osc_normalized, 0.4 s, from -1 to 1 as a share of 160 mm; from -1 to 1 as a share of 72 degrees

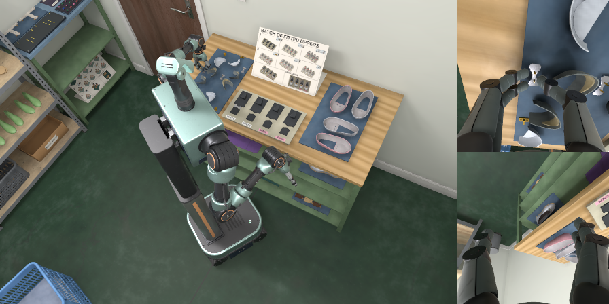R 362 -253 166, 37 0 -93, 26 96 10, 126, tips 0 -75 146, 12 74 147, -12 74 147. L 346 696 35, 0 0 -100, 61 -79 0, 12, tips 0 15 145, 12 -14 147, -12 -14 147. Base. Camera -83 -886 1726, 14 49 -86, 87 -48 -14

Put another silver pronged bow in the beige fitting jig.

[0.000, 0.000, 0.000, 0.000, 0.000, 0.000, -1.00, 0.000, 0.000, 0.000, 0.000, 0.000, 0.000, 0.000, 0.000, 0.000, -0.002, 0.000, -0.031, 0.000, 0.000, 0.000, 0.80, 0.000, 0.000, 0.000, 0.000, 0.000, 0.000, 0.000, 0.000, 0.000, 0.000, 0.000, 0.000]
